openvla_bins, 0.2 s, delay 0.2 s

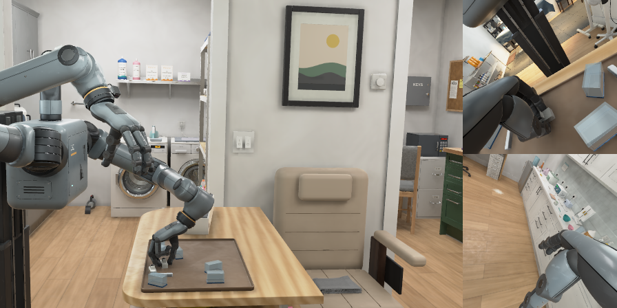R -226 22 1056, -3 99 14, 86 9 -51, 96, tips 17 -13 122, 29 106 123, 6 107 125, -18 107 121. L -215 338 1556, -7 99 12, 95 2 31, 19, tips 17 -27 125, 25 -63 125, 6 -63 124, -13 -40 67. Base. Camera 1424, 3 -99 -13

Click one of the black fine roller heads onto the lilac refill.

128 128 128 128 128 128 255 128 128 128 128 128 128 128 128 128 128 128 128 128 127 128 128 128 128 1 128 123 126 128 129 127 128 129 127 128 128 128 128 128 128
